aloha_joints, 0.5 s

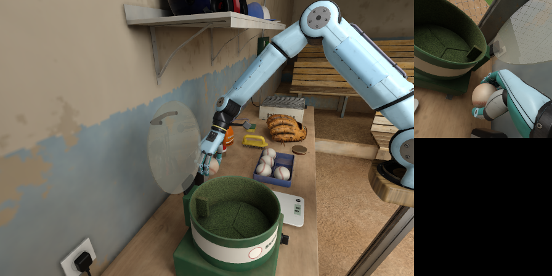R joints 27 42 26 103 34 34 -112, 775 -30 207, 5 -2 -100, 27 96 -1, 63, tips 15 11 125, 21 87 126, 4 92 125, -13 89 121, -27 85 110. Torso joints 789. Camera 499 613 661, 37 -82 -43, -92 -40 -4
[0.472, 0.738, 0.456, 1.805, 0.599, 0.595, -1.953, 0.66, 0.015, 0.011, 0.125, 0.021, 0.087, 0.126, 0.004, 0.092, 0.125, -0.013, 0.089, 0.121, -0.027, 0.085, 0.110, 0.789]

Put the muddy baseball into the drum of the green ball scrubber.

[0.462, 0.351, 0.533, 2.204, 0.747, 0.335, -1.804, 0.50, 0.015, 0.039, 0.120, 0.020, 0.072, 0.125, 0.005, 0.081, 0.124, -0.012, 0.086, 0.121, -0.028, 0.088, 0.109, 0.789]
